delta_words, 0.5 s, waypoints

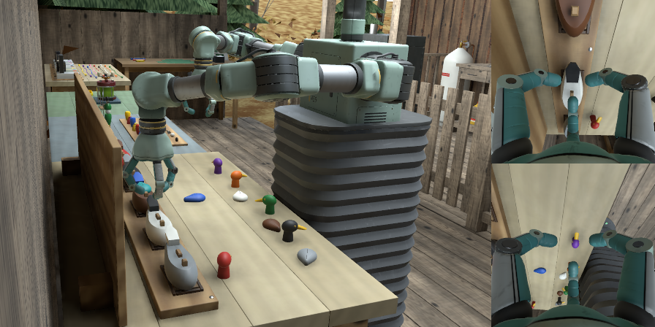R -132 323 1683, 1 100 -1, 100 -1 5, 54, tips 0 -34 135, 30 17 136, -30 18 137. L -199 408 1111, 0 100 0, 60 0 80, 40, tips 0 28 132, 24 -14 133, -24 -14 132. Base. Camera 507, 1 28 96, 100 -4 0

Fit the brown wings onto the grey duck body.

R right 0 open 1t500500500i500501500m500500500 L right 179 down 34 away 42 cw 21 open 13t500506503i506496504m494497504 B500500500
